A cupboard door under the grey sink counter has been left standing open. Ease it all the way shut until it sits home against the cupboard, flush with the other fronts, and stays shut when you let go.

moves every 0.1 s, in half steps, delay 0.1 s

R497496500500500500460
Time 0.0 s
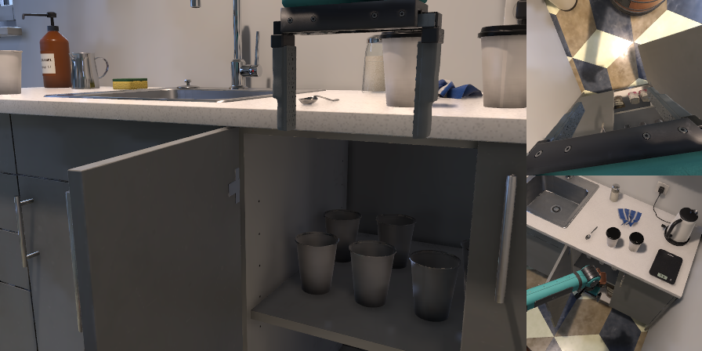C512 R519514358500600500412500547110

R479494513499504496460
R450488532499508490460
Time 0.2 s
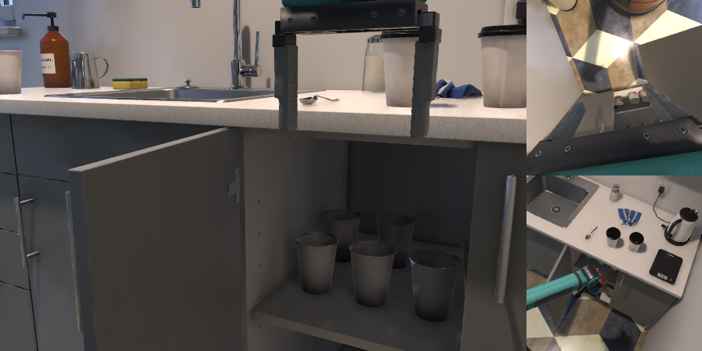C512 R519514358500600500412500547096

R416480555499514482460
R395474568499518476460
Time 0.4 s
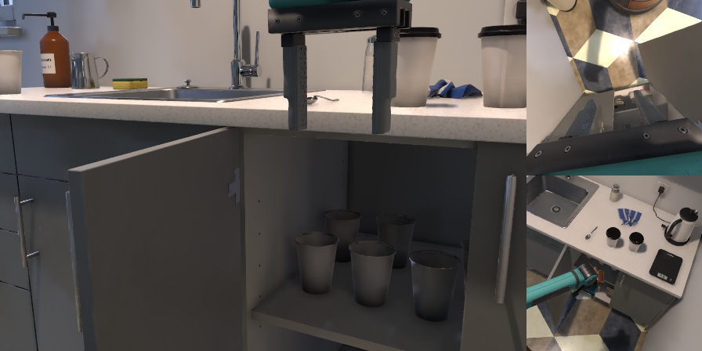C512 R515513361503600499413503550056

R384476573499522473460
R382480575500522475474
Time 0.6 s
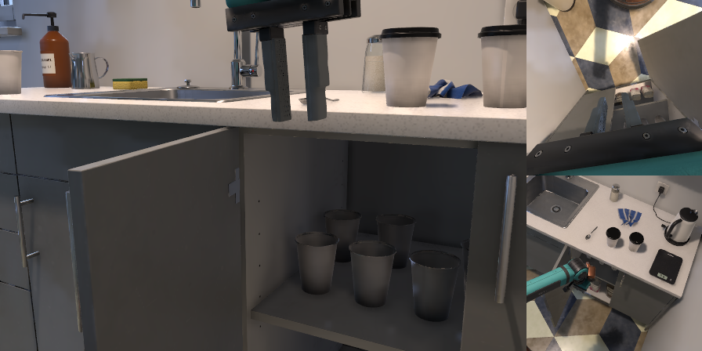C512 R506511366510599498416509554016

R380484575501522473500
R380488575503520475500
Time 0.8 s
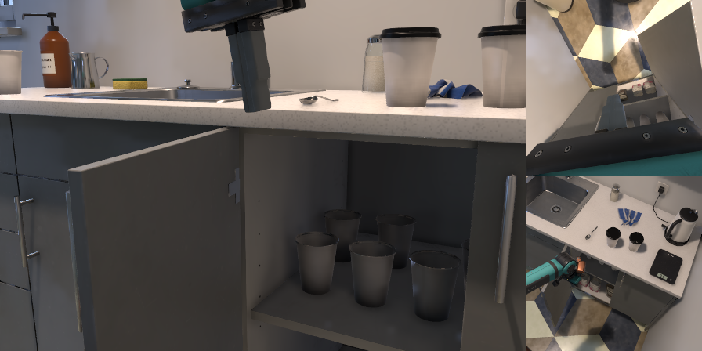C512 R499510371516599497420514558000

R378492576504520473500
R378500576504518473500
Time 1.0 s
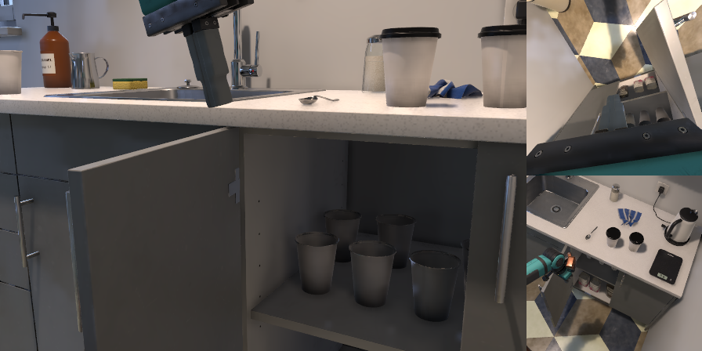C512 R487509379525597496426521564000

R380512575504518473500
R384522573506518475500
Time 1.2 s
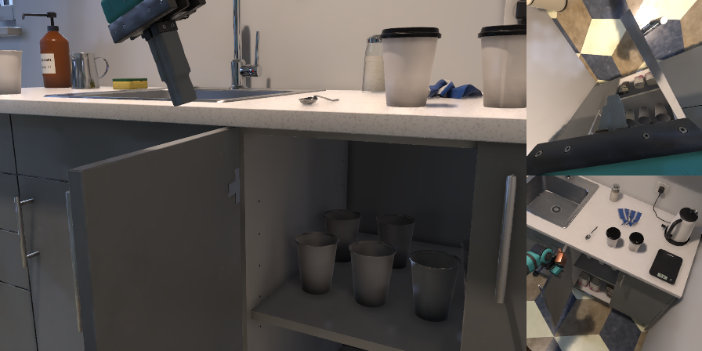C512 R479509383530595496430525567000

R394536569506518475500
R402548566507518473500
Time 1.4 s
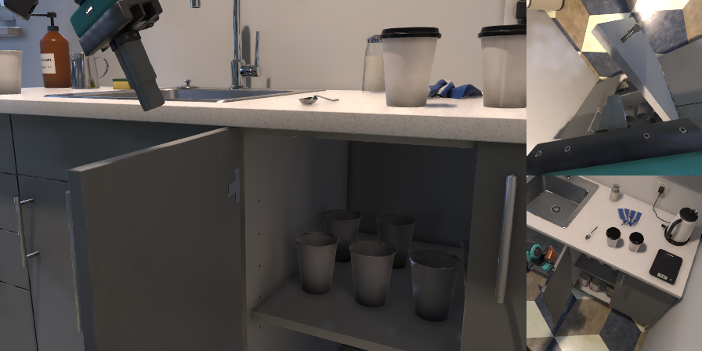C512 R467511391539592495438531572000

R419568561507516473500
R435586554507516473500
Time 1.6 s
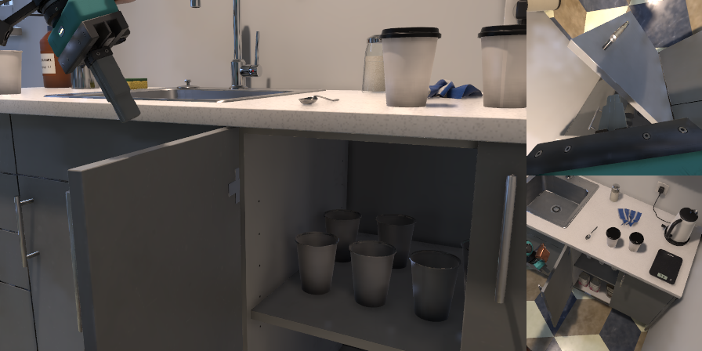C512 R459515397546588494444534575000

R456602544506516472500
R474618534506518472500
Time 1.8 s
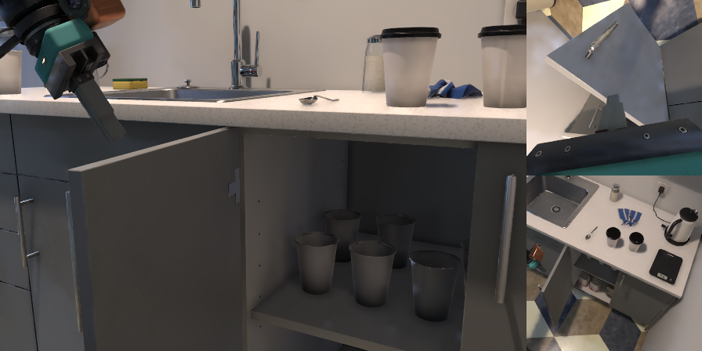C512 R455520400551586494449536578000

R496626524504518470500
R511632514504518470500
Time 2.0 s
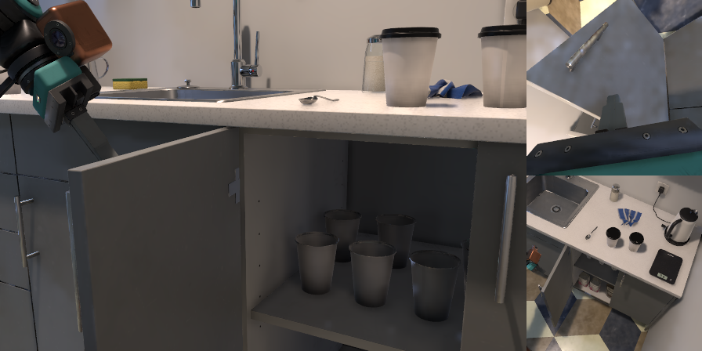C512 R452530404558581492456539581000

R527634507504516470500
R535634499504516470500
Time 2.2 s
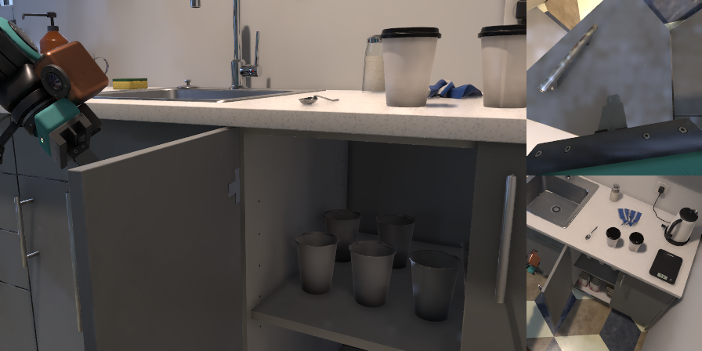C512 R453543405566575489466542584000

R541620493506514472500
R541598490506512475500
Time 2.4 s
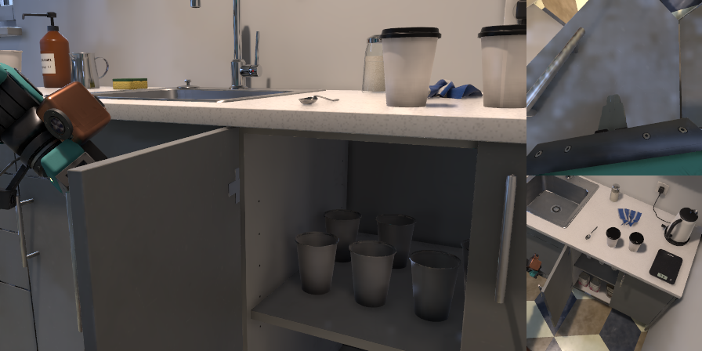C512 R456555406571569487473544586000

R531564492504508482500
R517534494
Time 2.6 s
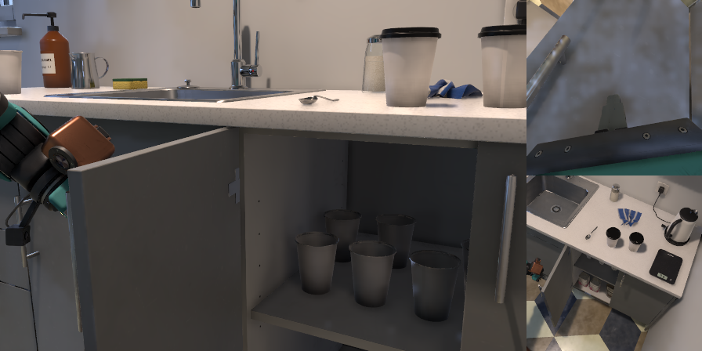C512 R459562405575565486478544587000

hold
hold
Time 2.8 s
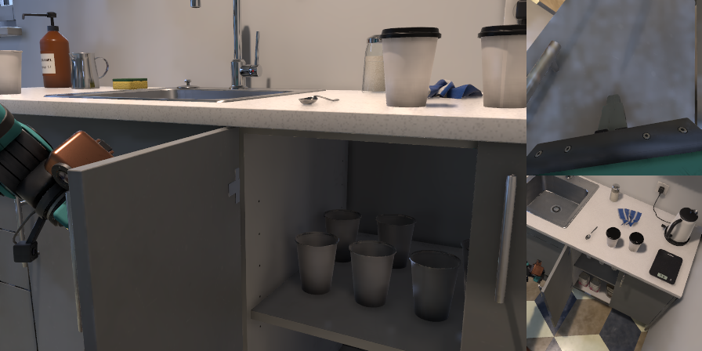C512 R461566405577562485481544588000

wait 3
R500496497
R500494497
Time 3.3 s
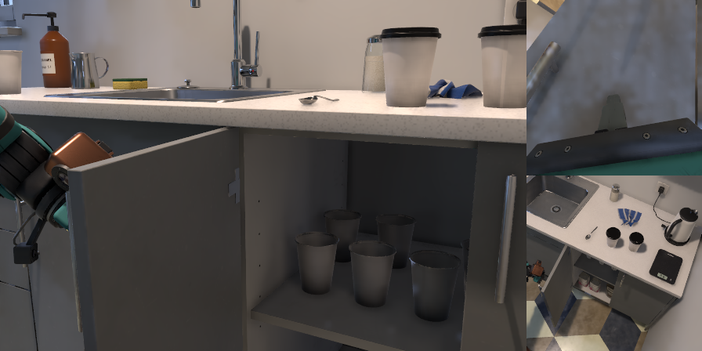C512 R461566405577562485481544588000

hold
hold
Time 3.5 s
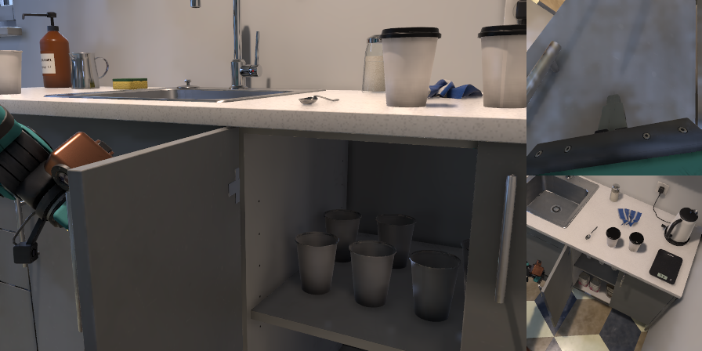C512 R461566404577562485481544588000

hold
R503498497
R516498493503502497500
R530498487507502493500
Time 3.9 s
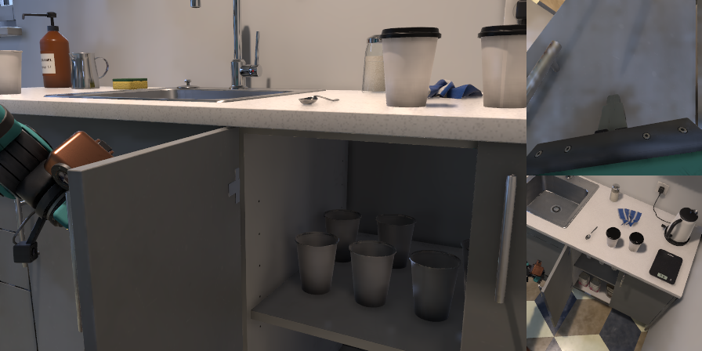C512 R461566404577562485481544588000

R551498480513502490500
R568498478516500487500
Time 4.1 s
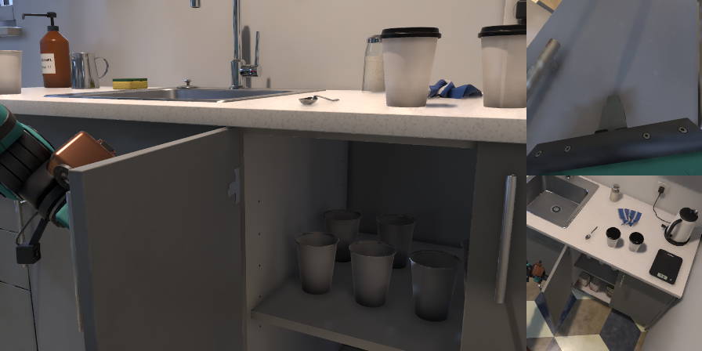C512 R463566404578561485483544588000

R586498476520498486500
R598498479523498483500
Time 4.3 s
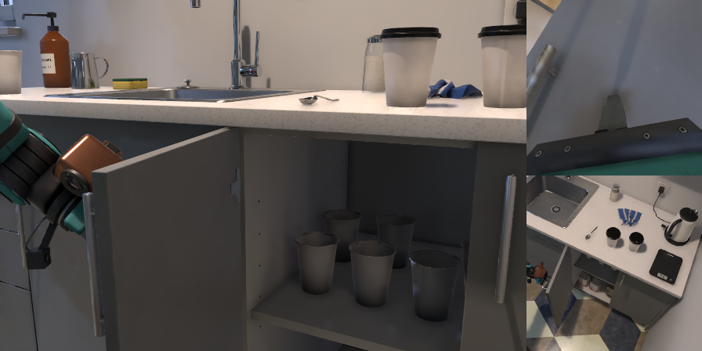C512 R468566402580559488484540590000

R606498485524496482500
R610498492524496482500
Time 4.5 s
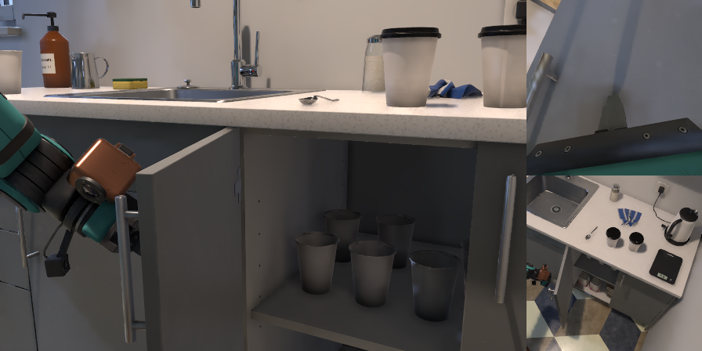C512 R476566401582556492485536592000

R610498500523492483500
R607498509521492485500
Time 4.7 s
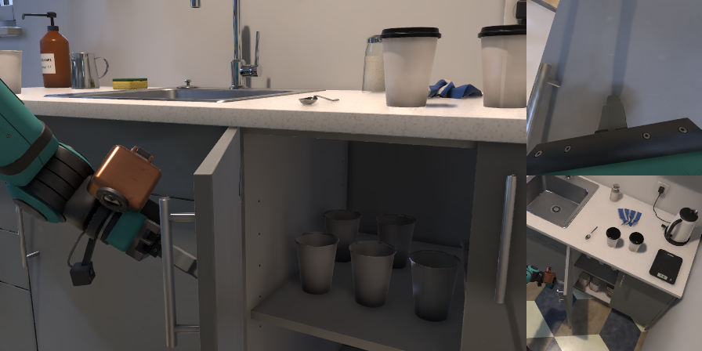C512 R482566400585553495486531594000

R605498517521490485500
R602496526521488485500
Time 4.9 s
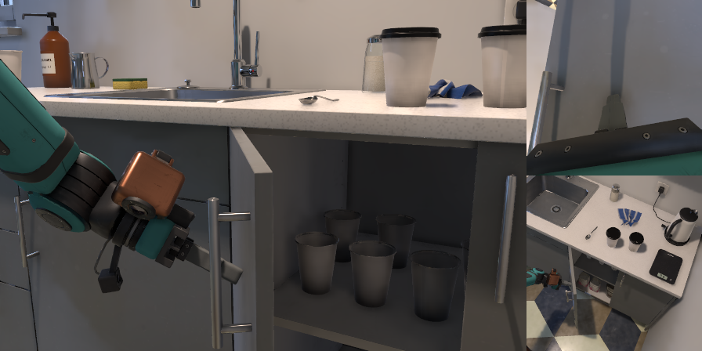C512 R494566400587549501485525596000

R600496533521486487500
R596496540520484489500
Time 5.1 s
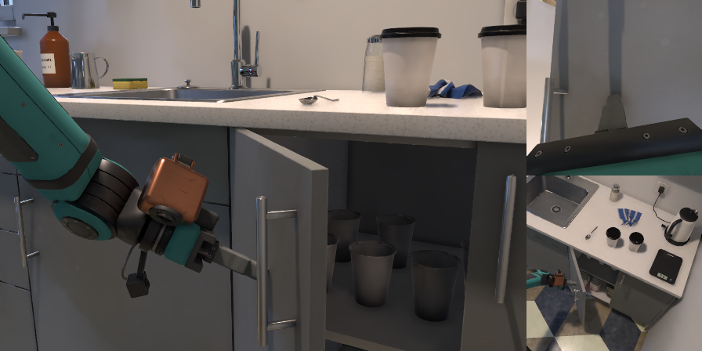C512 R502566402589545507483520597000

R593496546518484487500
R588498551518482487500
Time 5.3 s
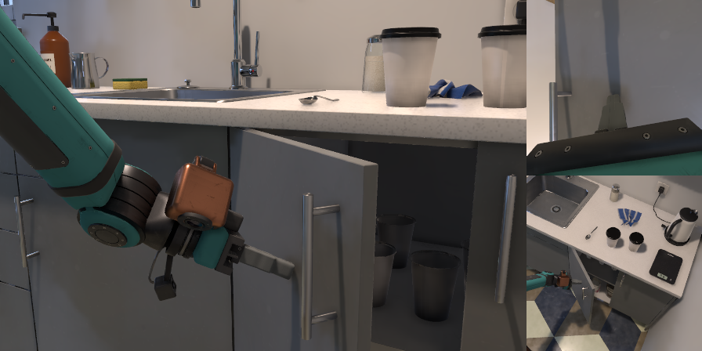C512 R510566405590541513480515597000

R578498553517484489500
R568498554516484490500
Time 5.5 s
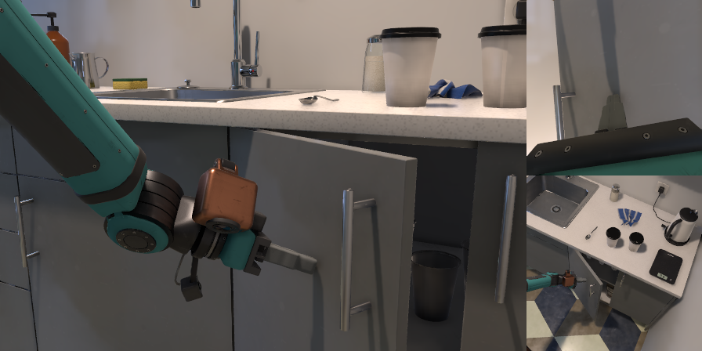C512 R518566409591537519476511596000

R556496551511484492500
R547496547510486493500
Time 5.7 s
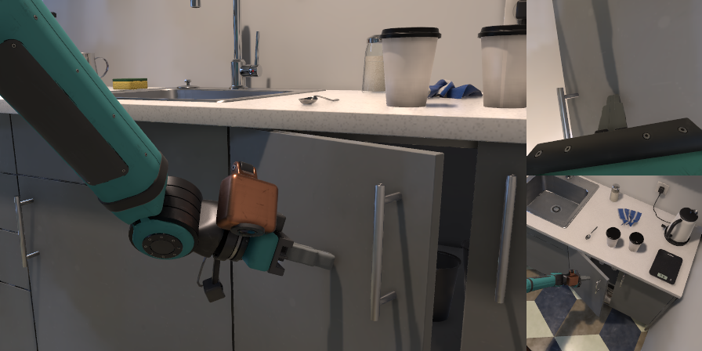C512 R524566414591534525471507596000

R539496543510486493500
R534496540509488494500
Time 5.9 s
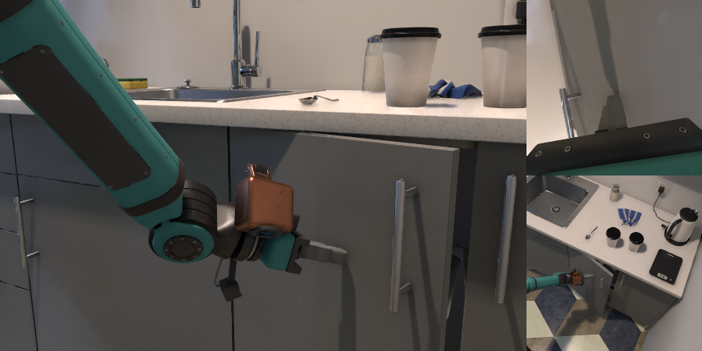C512 R528566418590531530467505594000

R530498538509488494500
R525496537507490496500
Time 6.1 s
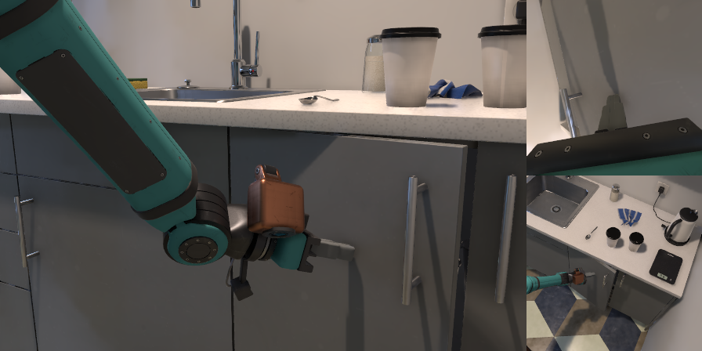C512 R531566421590529533464503593000

R523498534506490494500
R517496528504492496500
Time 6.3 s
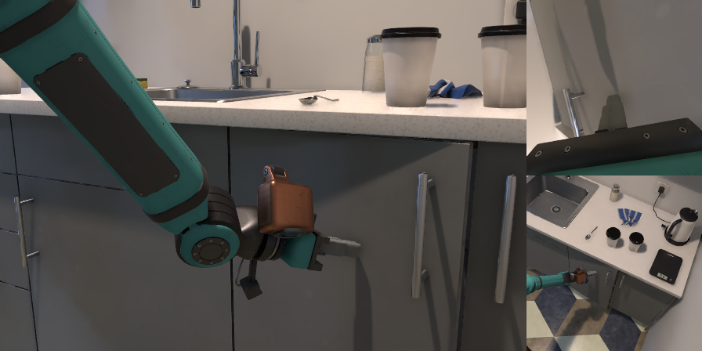C512 R533566424589528536462502593000

R513496521504494496500
R508496517503496497500
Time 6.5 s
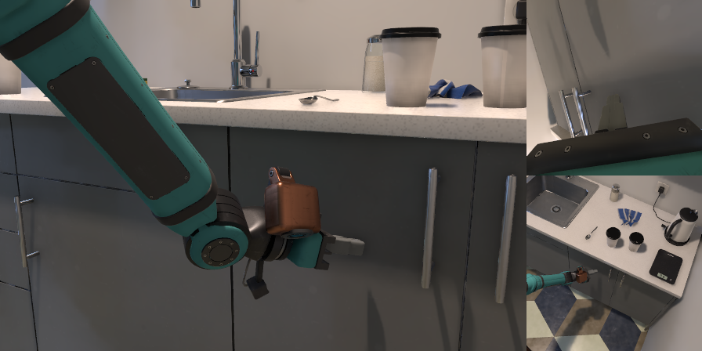C512 R536566427588526539459501591000

R504498510503496497500
R501498504501498499500
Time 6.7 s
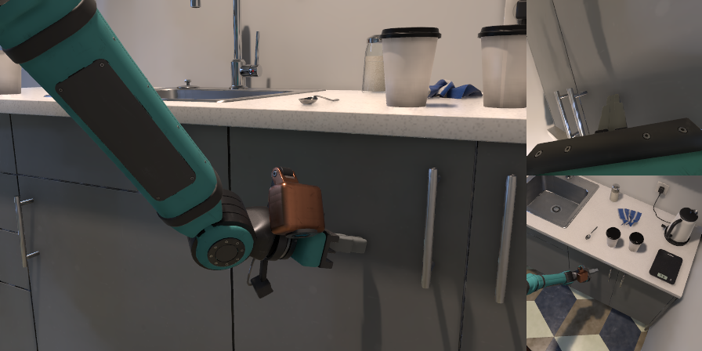C512 R537566429588525541458500591000

hold
R499496499
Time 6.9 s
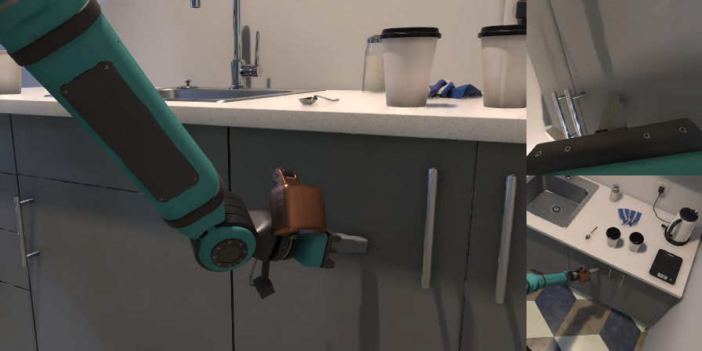C512 R537566430588524542457500590000

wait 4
R497496500
hold
hold
R473490482
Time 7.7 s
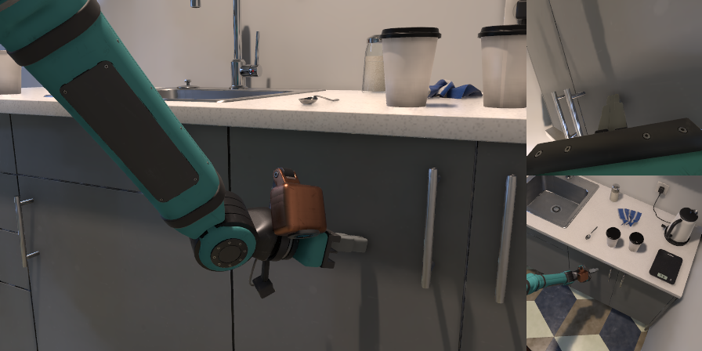C512 R537566430588524542457500590000

R445484464500500500540
R411476442500500500540
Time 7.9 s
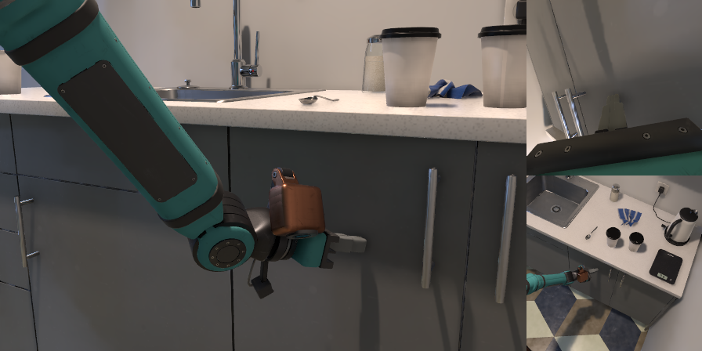C512 R535566428588524542457500590000

R394472430500500500540
R384470423500500500540
